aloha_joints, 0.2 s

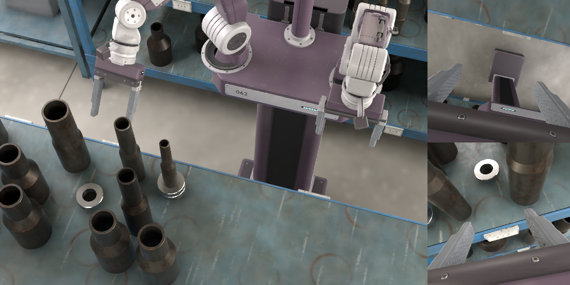R joints 40 -3 112 35 41 -57, 435 -375 1496, 66 -5 -75, -7 -100 1, 79. L joints 0 17 48 0 115 0, 388 187 1594, 0 0 -100, 0 -100 0, 110. Torso joints 988. Camera 1196 149 2869, -48 -16 -86, -29 96 -2
[0.000, 0.292, 0.844, 0.000, 2.007, 0.000, 1.00, 0.704, -0.054, 1.951, 0.618, 0.724, -1.002, 0.72, 0.988]

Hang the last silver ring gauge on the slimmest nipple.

[-0.001, 0.294, 0.841, 0.000, 2.007, 0.001, 1.00, 0.672, 0.014, 1.851, 0.532, 0.785, -1.021, 0.36, 0.988]
